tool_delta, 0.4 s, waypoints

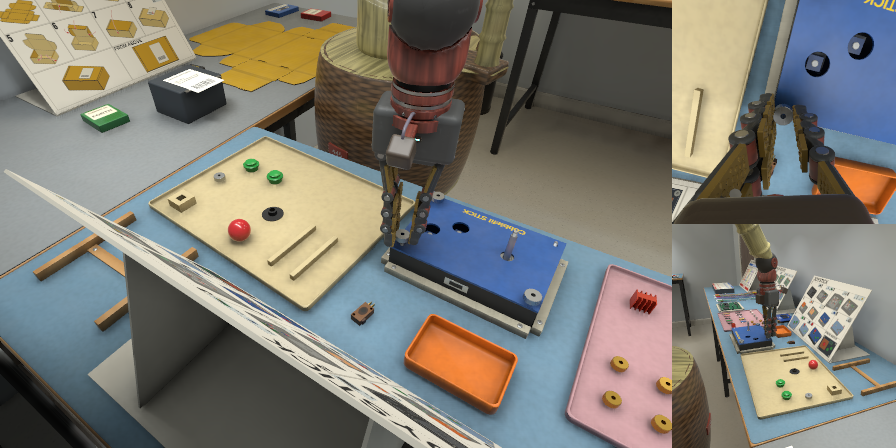R 86 384 423, -1 100 0, 95 1 -31, 17. Camera 457, -1 66 75, 100 1 0

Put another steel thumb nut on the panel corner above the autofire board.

R501501505500500500493
